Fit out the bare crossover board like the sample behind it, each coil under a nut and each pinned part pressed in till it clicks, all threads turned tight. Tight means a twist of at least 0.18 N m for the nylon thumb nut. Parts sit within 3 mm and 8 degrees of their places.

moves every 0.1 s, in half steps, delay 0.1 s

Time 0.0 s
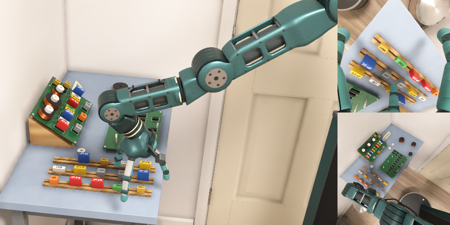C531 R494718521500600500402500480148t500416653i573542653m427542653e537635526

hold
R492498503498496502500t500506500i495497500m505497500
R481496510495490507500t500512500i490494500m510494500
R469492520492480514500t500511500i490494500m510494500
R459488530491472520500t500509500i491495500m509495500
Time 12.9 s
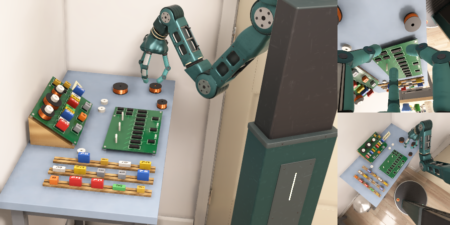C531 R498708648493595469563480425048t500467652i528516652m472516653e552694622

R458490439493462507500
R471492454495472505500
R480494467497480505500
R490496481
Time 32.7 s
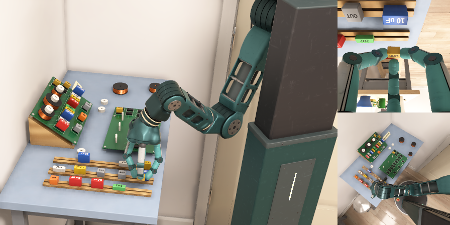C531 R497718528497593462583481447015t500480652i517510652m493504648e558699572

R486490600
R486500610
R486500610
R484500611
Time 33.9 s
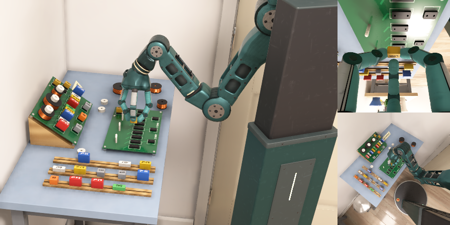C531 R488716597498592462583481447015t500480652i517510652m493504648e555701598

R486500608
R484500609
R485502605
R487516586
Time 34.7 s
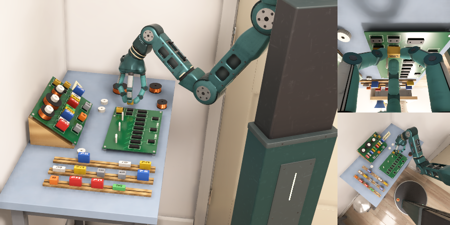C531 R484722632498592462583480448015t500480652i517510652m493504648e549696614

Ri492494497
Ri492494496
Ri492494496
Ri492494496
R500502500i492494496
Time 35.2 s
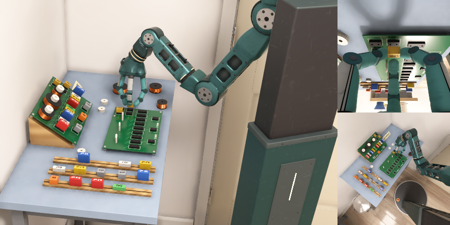C531 R484723632497593462583481447015t500481652i517510653m493504648e550696613

R500504500i492494496
R500506502i492494496
R500508502i492494496
R502508500i492494496
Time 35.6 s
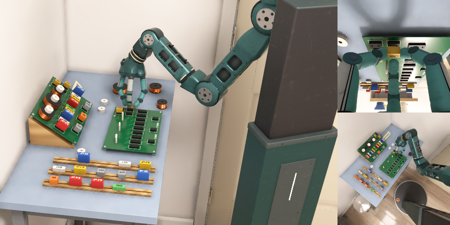C531 R484724632497593463583481447015t500481652i517510653m493504648e551696613

Ri492494496
R500504500i492494496
R500504500i492494496
Ri492494496
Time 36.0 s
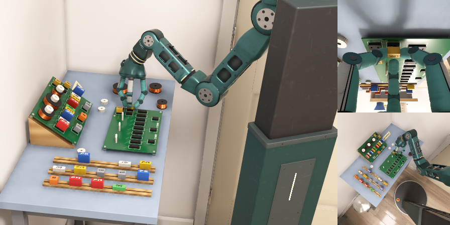C531 R484725632497593462583481447015t500481652i517510653m493504648e551697613

Ri492494496
Ri492494496
Ri492494496
Rt500515493i482488489m510494494
Rt500526485i469481477m522487482
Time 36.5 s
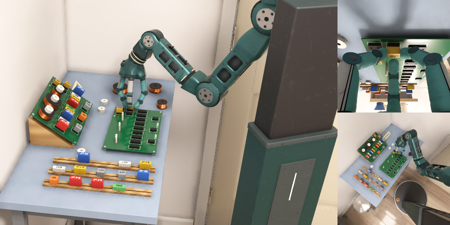C531 R484726632497593462583481447015t500481652i517510653m493504648e551697613

R500502500t500533478i461476466m528484473
R500504500i462477466m521488480
R502508502t500532479i463477468m520489482
R502510502t500531480i464477468
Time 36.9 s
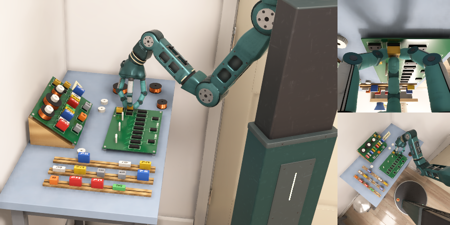C531 R484726631497593462583481447009t500482651i516509652m499501645e551697613

R502516502i463477468
R502524502i464477468
R502528502t500532479i463476467
R502528502m522487480
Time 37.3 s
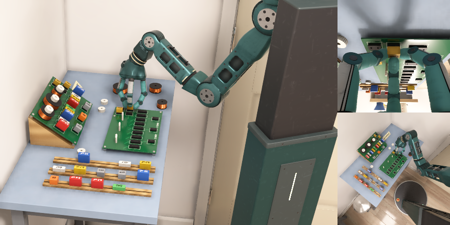C531 R484726631496593463583482447009t500482651i516509652m499501644e552697613

R500522502i462478466m522487479
R500512502
R501506504
R501500504
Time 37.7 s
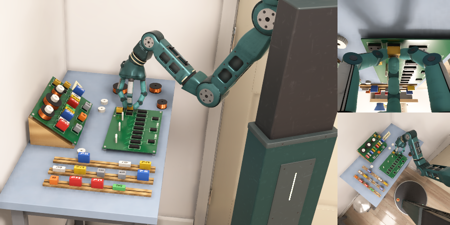C531 R484726631497593463583481447009t500482651i516509652m499501644e551697613

R501496504
hold
hold
R501498504t500525485i469482476m518490484
R501500504t500509496i488493494m506496495
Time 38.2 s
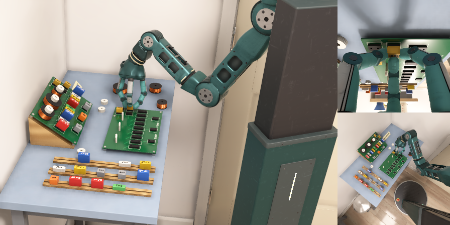C531 R484726631498593462583481447009t500482651i516509652m499501644e551697613

Rt500499500i500500501m499500500
Rt500499500i501500500m499501500
R500498502t500499499i501501499m498501500
Rt500499499i501501499m498501500
Rt500497500i503502500m496502501
R500494502t500497500i503502500
R500480500i502501500
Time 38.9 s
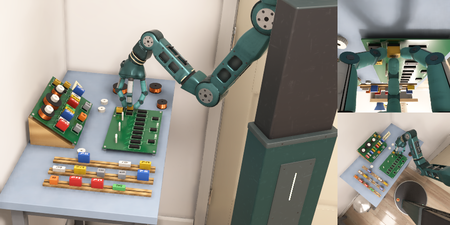C531 R484726632497593462583481447016t500478651i519511652m496502645e551697613

R500466498t500498500i502501500m490506504
R503454485t500492500i506504500m482510505
R506448466t500493501m482511506
R510466435i505503500m486508504
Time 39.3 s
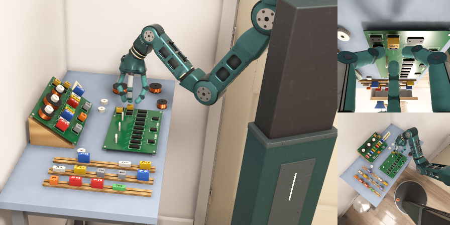C531 R484719631497593463583481447028t500474652i522513652m487507648e549696614

R515490408
R519502395m496502501
R519504395
R517504395
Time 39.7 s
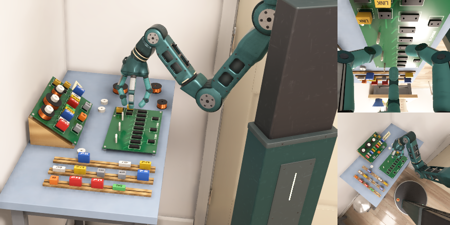C531 R487715613497593463583481447046t500468652i527516652m474515652e552699606

R517504395
R517502395
R519502395
R519502395
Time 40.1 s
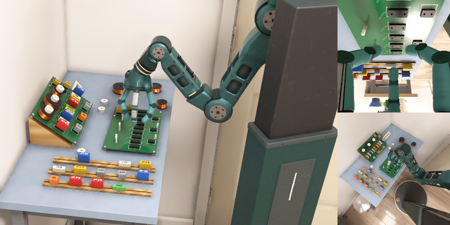C531 R490716590497593463583481447046t500468652i527516652m473516652e557702596

R518502397
R517502395
R517504395
R518504397
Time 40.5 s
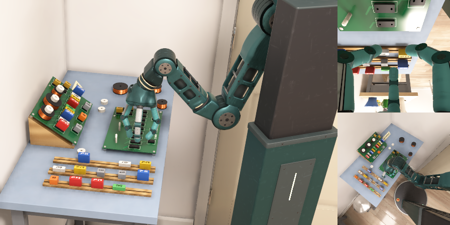C531 R494716567497593463583481447046t500468652i527516652m473516652e559702588

R518502399
R515500408
R514502422
R508504446
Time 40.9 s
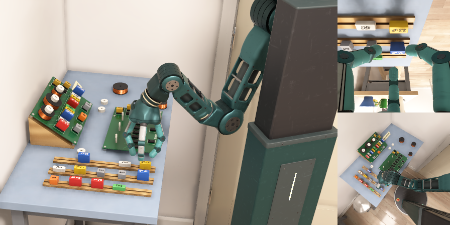C531 R498717546497593463583481447046t500468652i527516652m473516652e560702580

R504508469
R504506487
hold
hold
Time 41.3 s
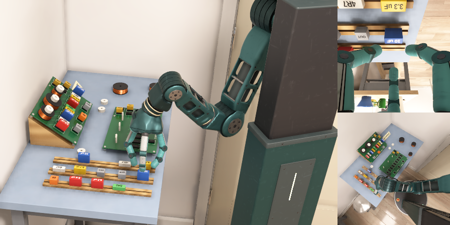C531 R499718537497593463583481447046t500468652i527516652m473516652e560701577

hold
R498514500
R498528498
R500532500
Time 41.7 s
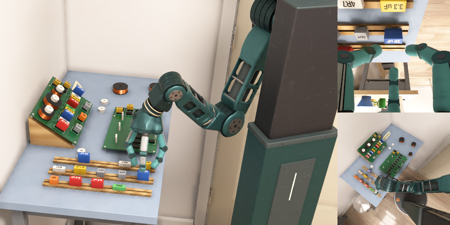C531 R499719537497593463583481447046t500468652i527516652m473516652e560701577

R500528500
R500518500
hold
hold
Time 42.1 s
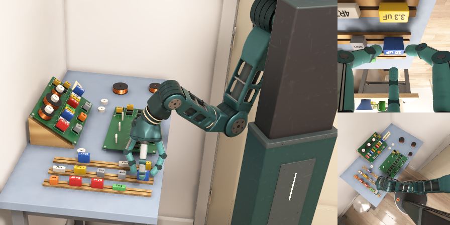C531 R499725537498593463583481447046t500468652i527516652m473516652e563702579

R500500500t500503500i498499500m502499500
Rt500508500i493496500m507496500
Rt500503500i498499500m502499500
Rt500510496i488493495m513493495
Rt500521489i473484484m526485484
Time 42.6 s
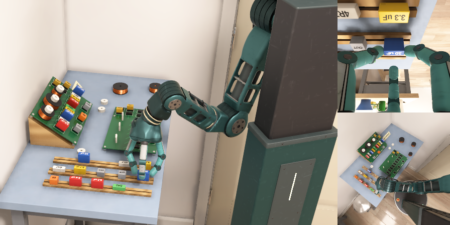C531 R499725537497593463583481447038t500473653i524514653m477513652e563703579

Rt500532481i461478471m537479471
Rt500532481i461477470m528484476
R500500502t500533482i460477470m513492491
Rt500532482m499501507
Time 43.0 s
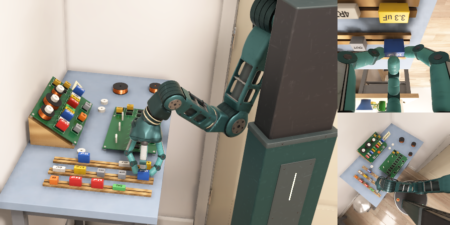C531 R499725537497593463583481447024t500476651i522513651m510494629e563703579

R500498502m495503511
R500496500m497502505
R500490500t500531482i462478472m500500499
R500488500t500528484i466480477m498501500
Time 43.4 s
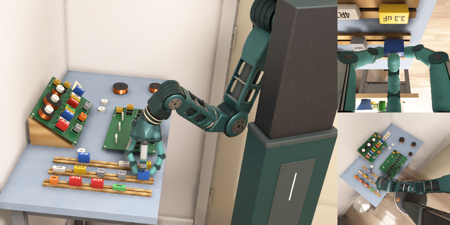C531 R499725538497593462583481447024t500475652i522513651m509495636e563703579

R500488500t500524488i471483483m493504505
R500490500t500522490i474485486m490506508
R500494500t500521490i475486486
Rt500522489i474485485m497502502
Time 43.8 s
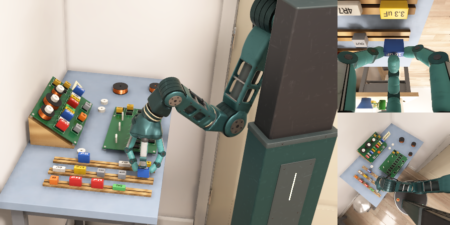C531 R499722537497593462583481447020t500475652i522513651m504498639e562702578

Rt500525487i471483482m503498497
Rt500528485i467481478m508496493
R500498500t500530483i464479475m509495492
R500482500
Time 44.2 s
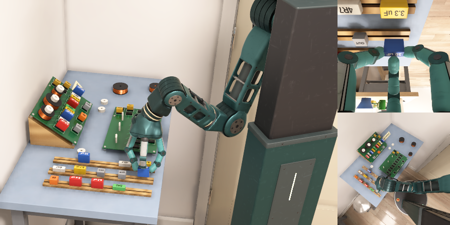C531 R499722537497593463583481447020t500475652i522513651m503498639e562702578

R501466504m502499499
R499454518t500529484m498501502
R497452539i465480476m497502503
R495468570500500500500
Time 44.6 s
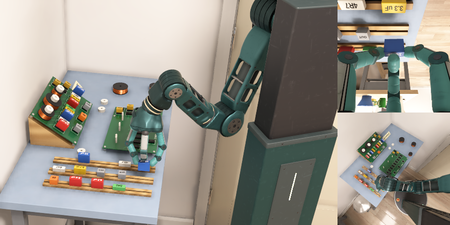C531 R499716539497593462583481447023t500476651i522513651m508495635e559701577

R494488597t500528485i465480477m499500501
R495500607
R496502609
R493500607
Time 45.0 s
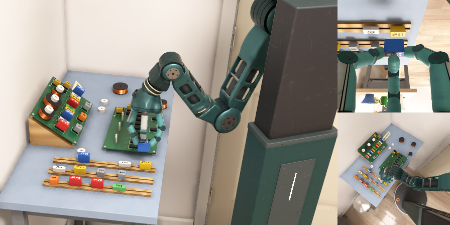C531 R498712558497593462583481447022t500476652i522513651m506496636e558702584

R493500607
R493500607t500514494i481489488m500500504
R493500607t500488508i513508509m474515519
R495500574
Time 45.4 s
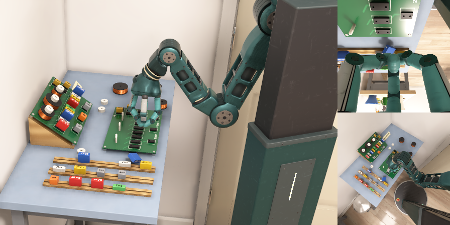C531 R497712581497592462583481447000t500492645i505503644m510494632e559702593

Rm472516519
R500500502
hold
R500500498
